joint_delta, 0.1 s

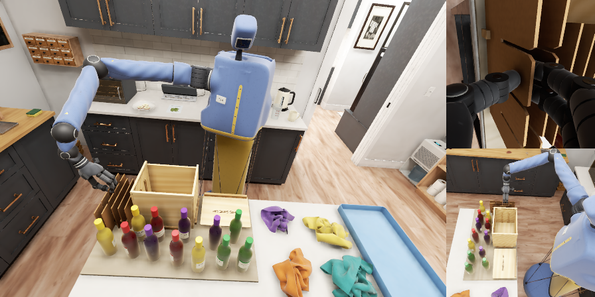R joints 103 57 -125 88 -59 36 14, 744 -425 168, -16 47 -87, -29 82 49, 1, tips 0 -12 176, 15 12 178, -15 12 177. Torso joints 853. Base. Camera 1250 305 1016, -77 -22 -59, -34 94 9

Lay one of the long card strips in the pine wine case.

R500500500500500501500499t500511494i500491497m500491496
